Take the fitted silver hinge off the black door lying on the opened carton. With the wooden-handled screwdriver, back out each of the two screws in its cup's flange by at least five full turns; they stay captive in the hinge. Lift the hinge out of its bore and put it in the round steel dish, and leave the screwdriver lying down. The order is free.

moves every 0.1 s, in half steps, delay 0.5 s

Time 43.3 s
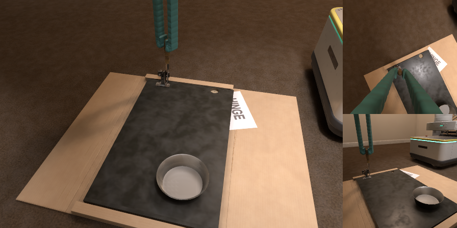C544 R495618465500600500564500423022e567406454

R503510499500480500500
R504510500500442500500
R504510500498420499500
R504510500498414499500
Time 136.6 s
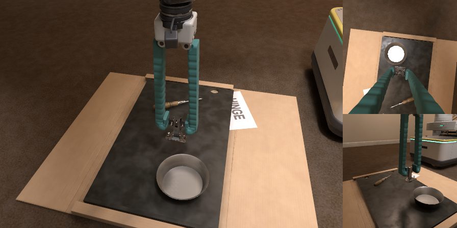C544 R504631369500600502403500524052e567415387

hold
hold
R500514500
R501530498
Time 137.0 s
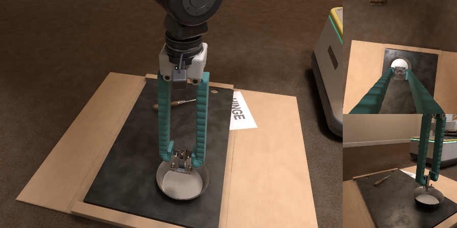C544 R507636347500600502403500524052e568421372

R501548498
R500554500499500502500
R502552501
R500536500
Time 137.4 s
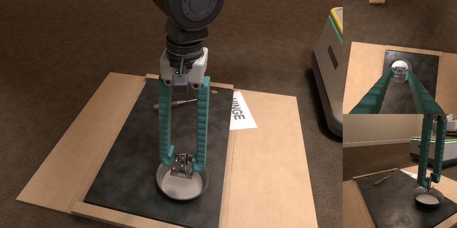C544 R507637346500600500403500524052e568421372

R498518499
R500510500
R500502500
hold
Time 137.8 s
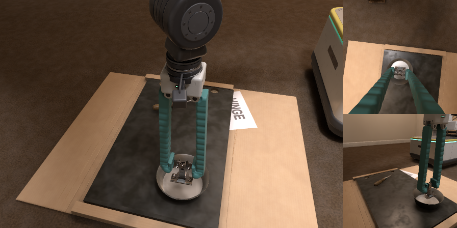C544 R507646346501600500403501524052e565428370

hold
R500502500500500500515
R500500500
hold
